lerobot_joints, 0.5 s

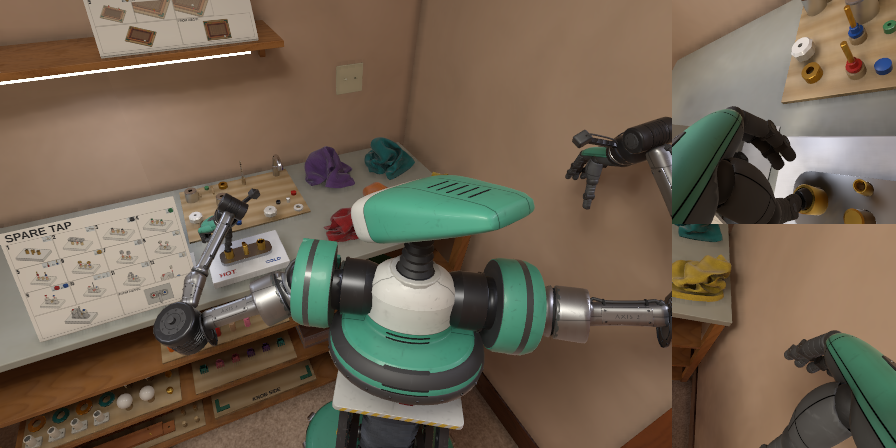R joints 52 108 11 112 113 -97 25, 329 -372 388, 0 0 -100, 100 0 0, 96, tips 15 -12 123, 21 106 124, 4 106 125, -13 107 122, -28 104 102. L joints 129 124 -105 130 48 -96 68, 306 556 89, -1 -1 -100, -38 -92 1, 30, tips 10 -24 124, 23 -69 125, 7 -68 125, -10 -40 66, -21 -39 60. Torso joints 210. Base. Camera -492 74 920, 75 12 -66, 16 -99 0
{"right_j1.pos": 51.6, "right_j2.pos": 108.5, "right_j3.pos": 10.7, "right_j4.pos": 112.2, "right_j5.pos": 113.1, "right_j6.pos": -97.2, "right_j7.pos": 24.5, "right_grip.pos": 100, "right_thumb_x.pos": 15.0, "right_thumb_y.pos": -12.1, "right_thumb_z.pos": 123.1, "right_index_x.pos": 21.1, "right_index_y.pos": 105.7, "right_index_z.pos": 124.2, "right_middle_x.pos": 4.0, "right_middle_y.pos": 106.3, "right_middle_z.pos": 125.3, "right_ring_x.pos": -12.5, "right_ring_y.pos": 106.7, "right_ring_z.pos": 121.6, "right_little_x.pos": -28.2, "right_little_y.pos": 104.4, "right_little_z.pos": 102.2, "left_j1.pos": 128.7, "left_j2.pos": 123.6, "left_j3.pos": -105.5, "left_j4.pos": 130.0, "left_j5.pos": 48.5, "left_j6.pos": -95.7, "left_j7.pos": 67.6, "left_grip.pos": 31, "left_thumb_x.pos": 10.1, "left_thumb_y.pos": -23.7, "left_thumb_z.pos": 124.2, "left_index_x.pos": 23.4, "left_index_y.pos": -69.0, "left_index_z.pos": 125.5, "left_middle_x.pos": 6.6, "left_middle_y.pos": -68.4, "left_middle_z.pos": 124.9, "left_ring_x.pos": -9.7, "left_ring_y.pos": -40.1, "left_ring_z.pos": 66.2, "left_little_x.pos": -21.1, "left_little_y.pos": -38.8, "left_little_z.pos": 59.9, "t1.pos": 209.9, "forward.pos": 0.0, "left.pos": 0.0, "turn_left.pos": 0.0}

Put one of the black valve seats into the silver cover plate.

{"right_j1.pos": 51.1, "right_j2.pos": 108.7, "right_j3.pos": 10.9, "right_j4.pos": 112.1, "right_j5.pos": 113.2, "right_j6.pos": -96.9, "right_j7.pos": 24.5, "right_grip.pos": 100, "right_thumb_x.pos": 14.9, "right_thumb_y.pos": -12.0, "right_thumb_z.pos": 123.1, "right_index_x.pos": 21.1, "right_index_y.pos": 105.6, "right_index_z.pos": 124.3, "right_middle_x.pos": 3.9, "right_middle_y.pos": 106.3, "right_middle_z.pos": 125.3, "right_ring_x.pos": -12.6, "right_ring_y.pos": 106.7, "right_ring_z.pos": 121.6, "right_little_x.pos": -28.2, "right_little_y.pos": 104.3, "right_little_z.pos": 102.2, "left_j1.pos": 128.7, "left_j2.pos": 122.5, "left_j3.pos": -105.8, "left_j4.pos": 129.8, "left_j5.pos": 48.4, "left_j6.pos": -95.8, "left_j7.pos": 68.9, "left_grip.pos": 28, "left_thumb_x.pos": 26.3, "left_thumb_y.pos": -26.8, "left_thumb_z.pos": 124.2, "left_index_x.pos": 23.3, "left_index_y.pos": -69.1, "left_index_z.pos": 125.5, "left_middle_x.pos": 6.5, "left_middle_y.pos": -68.1, "left_middle_z.pos": 124.9, "left_ring_x.pos": -9.8, "left_ring_y.pos": -40.1, "left_ring_z.pos": 66.2, "left_little_x.pos": -20.9, "left_little_y.pos": -38.7, "left_little_z.pos": 59.9, "t1.pos": 209.7, "forward.pos": 0.1, "left.pos": 0.0, "turn_left.pos": 0.0}
